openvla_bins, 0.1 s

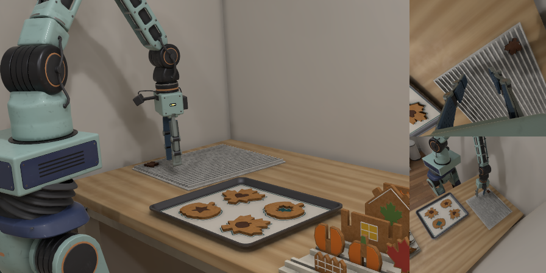R -89 53 1709, 7 97 23, -31 -20 93, 60. Base. Camera 1335, -7 -97 -23

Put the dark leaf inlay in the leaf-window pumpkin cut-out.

117 126 142 129 140 131 110 128 128 128
